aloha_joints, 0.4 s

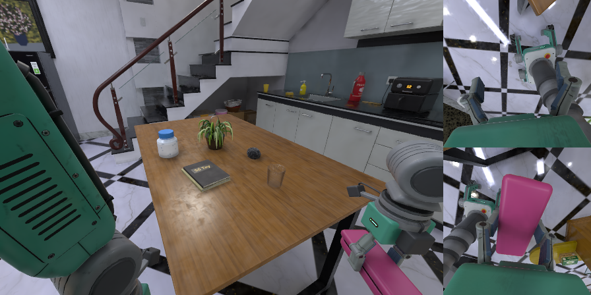R joints 138 54 43 131 -73 -69 63, 370 -303 896, 0 0 -100, -1 -100 0, 59. L joints 155 -13 28 142 -2 -10 33, 270 141 833, 0 0 -100, 0 -100 0, 116. Torso joints 218. Base. Head 0 24. Camera 136 -2 1256, 91 0 -41, 0 -100 0
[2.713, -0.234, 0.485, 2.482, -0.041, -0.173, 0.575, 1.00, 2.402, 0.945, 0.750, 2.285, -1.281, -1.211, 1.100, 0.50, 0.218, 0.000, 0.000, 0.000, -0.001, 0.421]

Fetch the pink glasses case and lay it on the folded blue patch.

[2.715, -0.235, 0.487, 2.485, -0.040, -0.171, 0.576, 1.00, 2.405, 0.948, 0.749, 2.289, -1.282, -1.212, 1.102, 0.46, 0.218, -0.041, 0.002, -0.127, -0.001, 0.421]
